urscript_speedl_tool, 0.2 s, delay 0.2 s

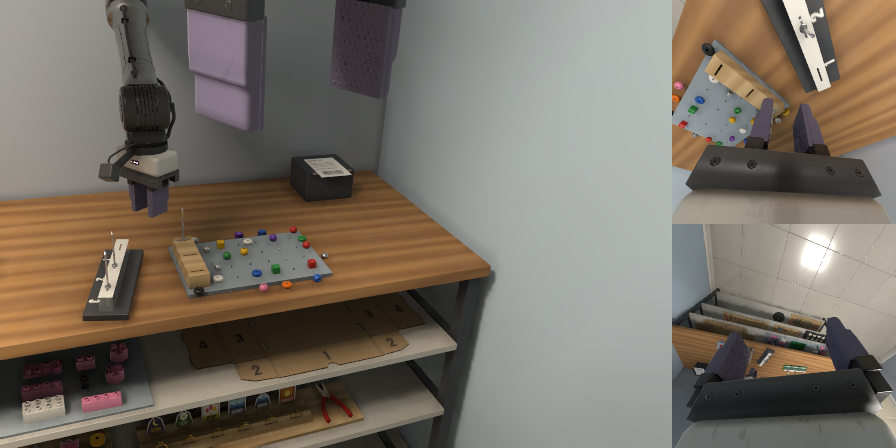R -12 82 342, 0 100 0, -62 0 -78, 94. L -288 480 1025, 0 100 0, -86 0 50, 28. Base. Camera 610, 3 43 90, 100 -8 0

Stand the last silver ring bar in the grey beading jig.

speedl(in_tool([0.000, 0.000, 0.000, 0.00, 0.00, 0.00]), a=5) # right
rq_move(0) # right
speedl(in_tool([-0.083, 0.005, -0.009, 0.00, 0.00, 0.71]), a=5) # left
rq_move(179) # left
set_base([0.000, 0.000, 0.00])
